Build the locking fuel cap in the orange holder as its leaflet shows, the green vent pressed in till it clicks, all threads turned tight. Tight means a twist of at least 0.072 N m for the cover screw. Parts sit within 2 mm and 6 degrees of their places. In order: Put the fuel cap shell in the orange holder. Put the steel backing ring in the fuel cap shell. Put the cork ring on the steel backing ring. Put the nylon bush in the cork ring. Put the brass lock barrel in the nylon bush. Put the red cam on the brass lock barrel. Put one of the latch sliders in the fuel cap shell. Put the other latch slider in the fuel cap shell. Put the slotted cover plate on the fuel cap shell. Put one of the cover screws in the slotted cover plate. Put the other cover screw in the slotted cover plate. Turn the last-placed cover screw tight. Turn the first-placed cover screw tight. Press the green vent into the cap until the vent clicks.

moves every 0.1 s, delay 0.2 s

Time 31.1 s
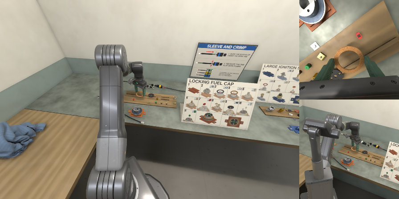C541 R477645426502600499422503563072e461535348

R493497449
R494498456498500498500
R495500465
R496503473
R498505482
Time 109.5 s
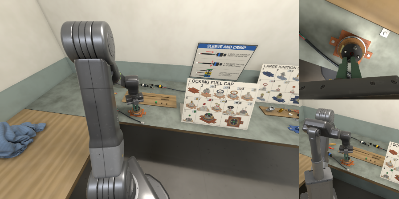C541 R472647389500600499596501528008e460520328

hold
hold
hold
R499500499500477500500
R499500499500454500500
R500499499500445500500
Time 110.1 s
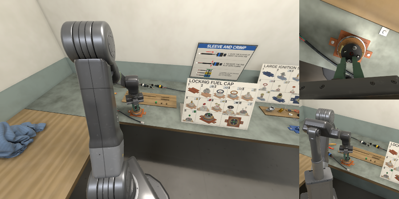C541 R472647389500600500592500540015e460520328

R500499499500444500500
R500499499500444500500
R500499499500444500500
R500499499500444500500
R500499499500444500500
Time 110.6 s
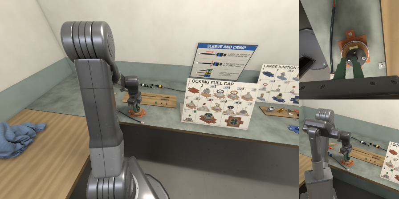C541 R472647389500600500512500599015e460520327

R499500499500444500500
R499500499500444501500
R500499499500444500500
R500499499500444500500
R500499499500444500500
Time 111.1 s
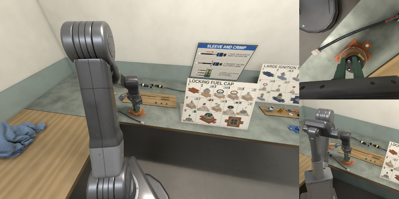C541 R472647389500600500420500560015e460520327

R500499499500445500500
R500499499500445500500
R500500499500444500500
R500500499500444500500
R499499499500444500500
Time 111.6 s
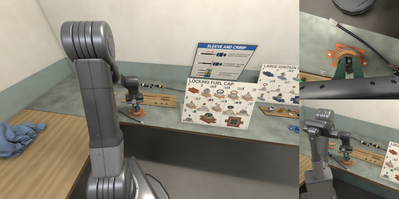C541 R472647389500600500408500461015e460520327

R499499499500444500500
R500499499500444500500
R500499499500444500500
R500499499500444500500
R500499499500444500500
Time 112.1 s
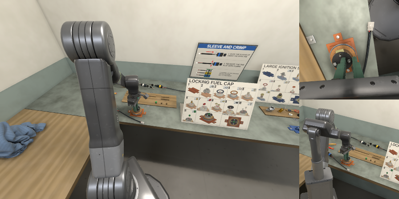C541 R472647389500600500488500401015e460520327

R500499499500444500500
R500499499500444500500
R499500499501444500500
R499500499501444501500
R500499499500448500485
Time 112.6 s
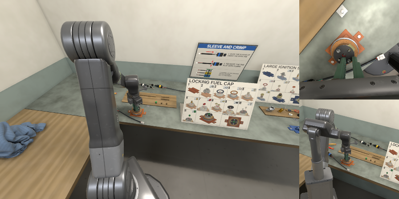C541 R472647389500600500580500440015e460520327

R500499499500468500500
R500500499500488500500
hold
R500499499
hold
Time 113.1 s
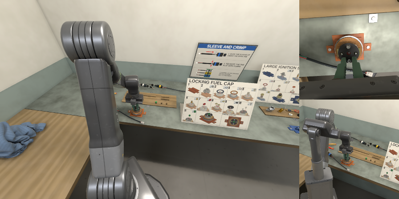C541 R472647389500600500599500486008e460520327

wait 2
R500499499500524500500
R500499499500547500500
R500499499500555500500
R500499499500555500500
R499499499500556500500
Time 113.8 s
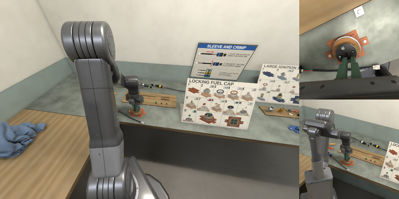C541 R472647389500600500577500437008e460520327

R499499499500556500500
R500499499500556500500
R500499499500556500500
R500499499500556500500
R500499499500556500500
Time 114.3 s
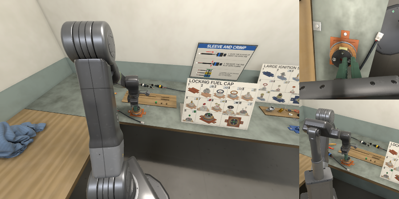C541 R472647389500600500474500404008e460520327

R500499499500556500500
R500499499500556500500
R499499499500556500500
R499499499500556500500
R500499499500556500500
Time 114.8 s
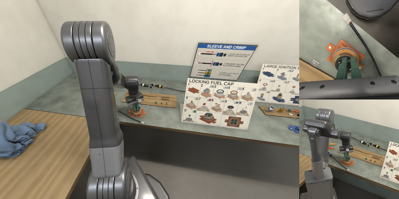C541 R472647389500600500406500465008e460520327

R500499499500556500500
R500499499500556500500
R500499499500556500500
R500499499500556500500
R500499499500556500500
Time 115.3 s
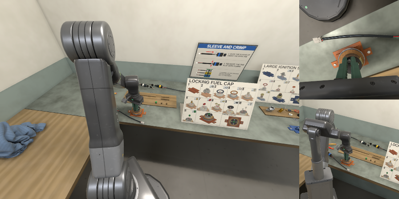C541 R472647389500600500430500571008e460520327

R500499499500555500500
R499500499500555500500
R499500499500556500500
R500499499500556500500
R500499499500556500500
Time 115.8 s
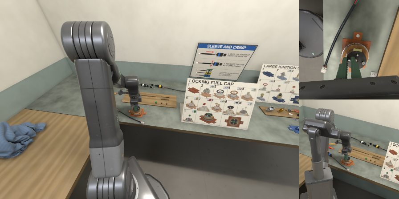C541 R472647389500600500526500596008e460520328

R500500499500556500500
R500500499500556500500
R500500499500552500510
R500500499500533500507
hold
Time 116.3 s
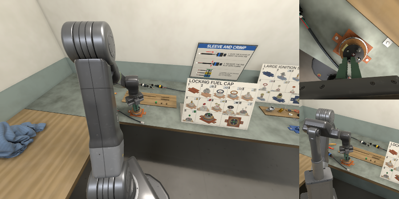C541 R472647389500600500595500532010e460520328

R499499499500502499500
hold
hold
hold
hold
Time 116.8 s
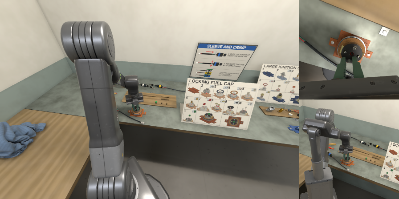C541 R472647389500600500596500527015e460520328

hold
R500500499500477501500
R500500499500453501500
R500499499500444500500
R500499499501444500500
R500499499500444500500
R500499499500444500500
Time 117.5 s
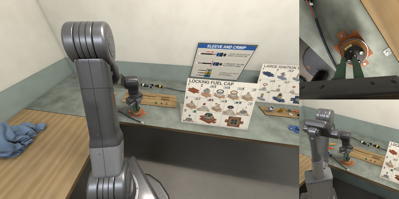C541 R472647389500600500542500591015e460520328

R499499499500444500500
R500499499500445500500
R500499499500444500500
R500500499500444500500
R500500499500444500500
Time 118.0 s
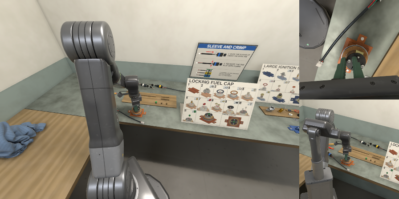C541 R472647389500600500442500582015e460520327

R500499499500444500500
R499499499500444500500
R499499499500444500500
R500499499500444500500
R500499499500444500500
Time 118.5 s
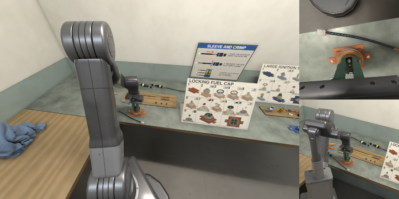C541 R472647389500600500400500501015e460520327

R500499499500444500500
R500500499500444500500
R500500499500445500500
R500499499500445500500
R500499499500444500500
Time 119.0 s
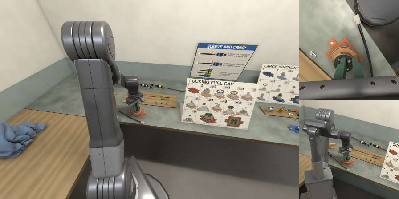C541 R472647389500600500449500414015e460520328

R500499499500444500500
R499499499500444500500
R499499499501444500500
R500499499501444500500
R500499499500444500500
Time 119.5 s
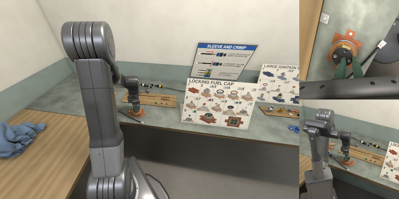C541 R472647389500600500549500413015e460520327

R500500499500444500500
R500500499500448500485
R500499498500467500500
hold
hold
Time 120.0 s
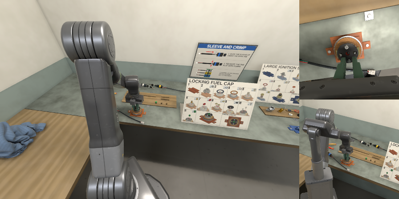C541 R472647389500600500599500485015e460520327

hold
R500500499500500500500
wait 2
R500500499500523500500
R500500499500547500500
R500500499500555500500
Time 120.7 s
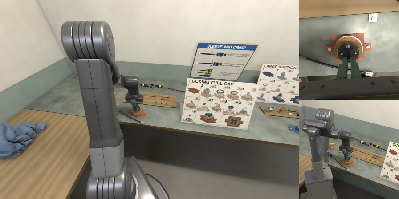C541 R472647389500600500596500473008e460520327

R500500499500556500500
R500500499500556500500
R500500499500556500500
R500500499500556499500
R500500499500556499500
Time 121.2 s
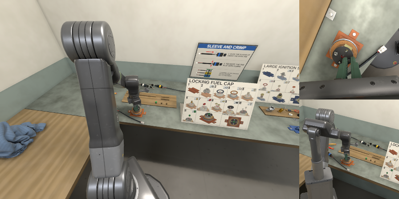C541 R472647389500600500515500401008e460520327

R500500499500556500500
R500500499500556500500
R500500499500556500500
R500500499500556500500
R500500499500556500500
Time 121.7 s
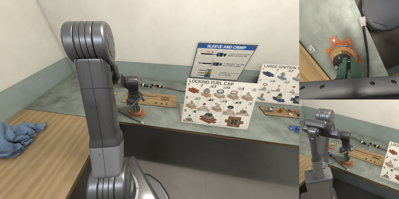C541 R472647389500600500422500438008e460520327

R500500499500556500500
R500500499500556500500
R499500499500556500500
R499500499500556500500
R499500499500555500500
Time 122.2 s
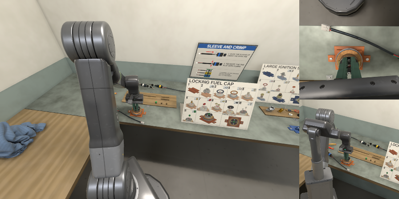C541 R472647389500600500404500527008e460520328

R499500499500555500500
R499500499500556500500
R499500499500556500500
R500500499500556500500
R500500499500556500500
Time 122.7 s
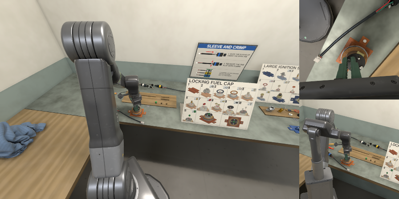C541 R472647389500600500475500597008e460520328

R500500499500556500500
R500500499500556500500
R500500499500556499500
R500500499500556499500
R500500499501552500510
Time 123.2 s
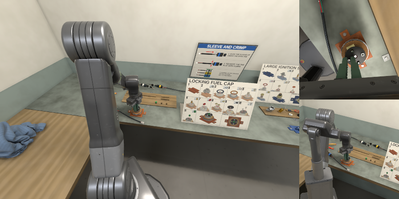C541 R472647389500600499571501570008e460520328

R500500499501533500507
hold
hold
hold
R499499500500500500500
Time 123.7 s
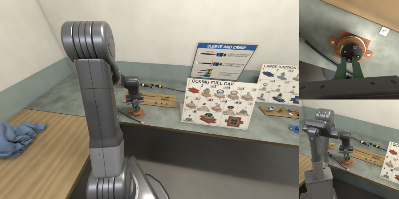C541 R472647389500600500596500527015e460520328

hold
R500499499
hold
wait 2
R499499499500477500500
R499499499500453500500
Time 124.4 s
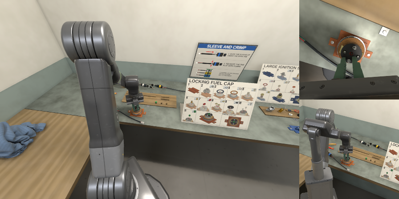C541 R472647389500600500596500527015e460520328

R500500499500445500500
R500500499500444500500
R500499499500444500500
R500499499500444500500
R500499499500444500500
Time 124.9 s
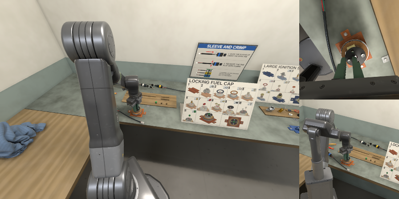C541 R472647389500600500522500598015e460520328

R500500499500444500500
R499499499500444500500
R499499499500444500500
R500499499500444500500
R500500499500444500500
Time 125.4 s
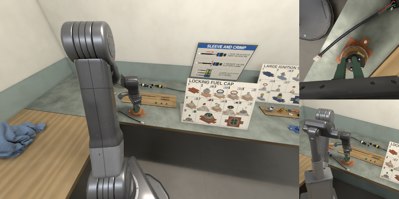C541 R472647389500600500434500575015e460520327

R500500499500444500500
R500499499500444500500
R500499499500445500500
R500499499500445500500
R500499499500444500500
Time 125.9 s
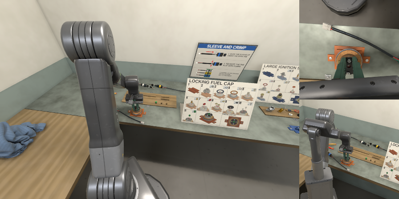C541 R472647389500600500402500481015e460520327

R499499499500444500500
R499500499500444500500
R500500499500444500500
R500499499500444500500
R500499499500444500500
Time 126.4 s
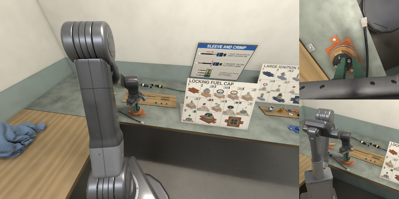C541 R472647389500600500478500403015e460520328

R500499499500444500500
R500499499500444500500
R500499499500444500500
R499499499500444500500
R499500499500444500500
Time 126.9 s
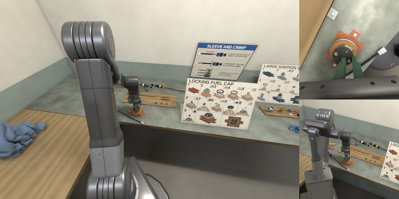C541 R472647389500600499566500425015e460520328

R500500499500448500485
R500500499500468501500
R500499499500488501500
R500499499501498500500
hold
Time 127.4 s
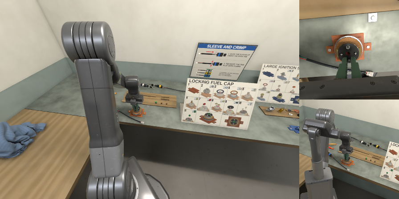C541 R472647389500600499599500486008e460520328

hold
R500499499500523500500
R500499499500546500500
R500499499500555500500
R500499499500556500500
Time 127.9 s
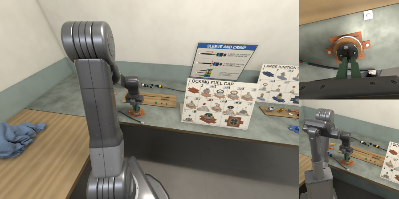C541 R472647389500600500584500446008e460520328

R500499499500556500500
R500499499500556500500
R499499499500555500500
R499499499500555500500
R500499499500556500500
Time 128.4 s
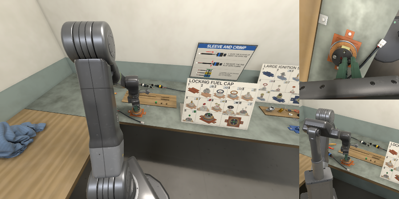C541 R472647389500600500506500400008e460520328

R500499499500556500500
R500499499500555500500
R500499499500555500500
R500499499500556500500
R500499499500556500500
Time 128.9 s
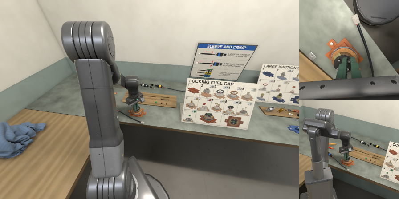C541 R472647389500600500411500454008e460520328

R500499499500556500500
R500499499500555500500
R499499499500555500500
R499499499500556500500
R500499499500556500500
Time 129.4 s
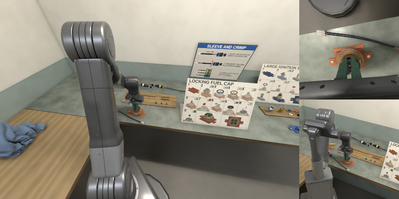C541 R472647389500600500410500544008e460520328

R500499499500555500500
R500499499500555500500
R500499499500556500500
R500499499500556500500
R500499499500556500500
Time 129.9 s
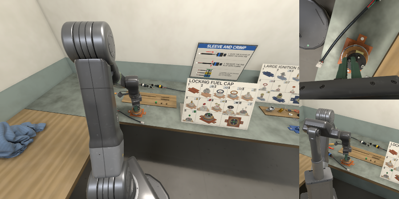C541 R472647389500600500492500600008e460520328

R500499499500556499500
R500499499500556499500
R499499499501556500500
R499499499501552500510
R500499499500532500507
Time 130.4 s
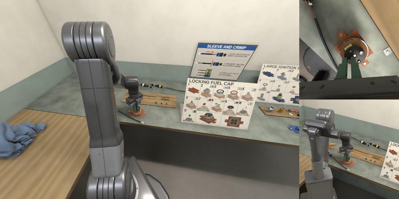C541 R472647389500600500582500557008e460520328

R500499499500512500500
hold
hold
hold
hold
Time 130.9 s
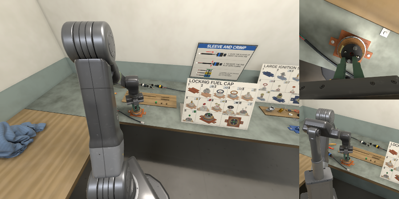C541 R472647389500600500595500531015e460520328

hold
R499498499
hold
R500497499
R500497499
R500497499
R500497499500498500500
R500496499500490500500
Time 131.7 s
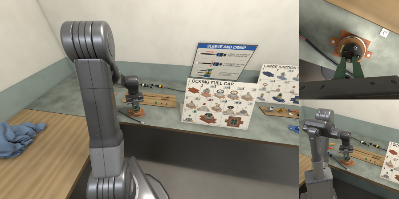C541 R472646389500600500595500531015e460520327

R500496499500482500500
R500496499500475500500
R500496500500471500500
R500496501500467500500
R500497502500465500500
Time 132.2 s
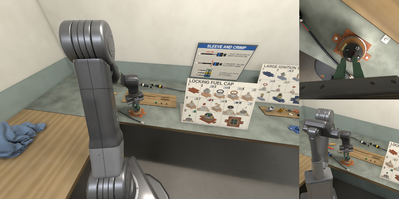C541 R472645389500600500582500558015e460519326

R500497503500462500500
R500498504500459500500
R501499504500457500500
R501499504500455500500
R501499504500453500500
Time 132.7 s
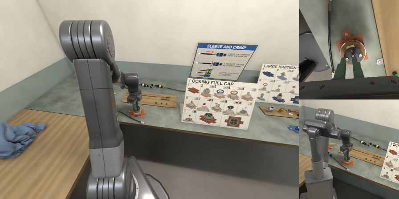C541 R473643391500600500524500597015e460519327

R500499504500451500500
R500499503500450500500
R500499503500448501500
R501500503500447501500
R501500503500447500500
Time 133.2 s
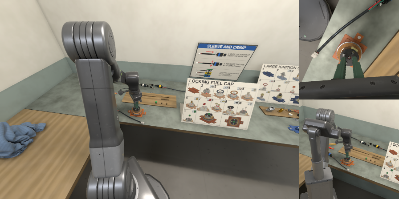C541 R473643393500600500439500579015e461520328

R500499503500446500500
R500499503500445500500
R501500503500445500500
R501500502500445500500
R500500502501446500500
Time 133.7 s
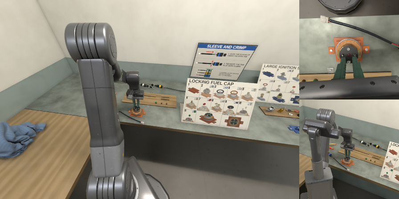C541 R473643396500600500401500490015e461521330

R500500502501446500500
R500501502500447500500
R500501502500448500500
R500501501500449500500
R500501499500450500500
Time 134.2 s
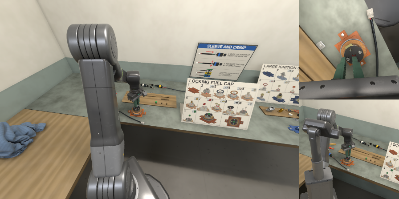C541 R474644397500600500455500411015e461522331

R500501499500452500500
R500501499500454500500
R499501499501456500500
R499502499501458500500
R500501498500460500500
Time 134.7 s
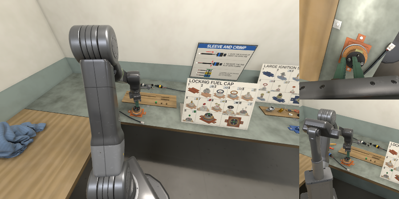C541 R474645398500600499543500409015e461523332

R500501499500463500500
R500500499500466500500
R500500499500469500500
R500500499500473500500
R500501499500477500500
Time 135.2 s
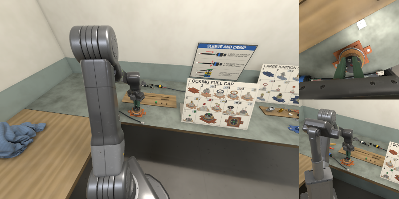C541 R474646398500600500591500458015e461523333

R499500499500486500500
R499500499500496500485
hold
hold
hold
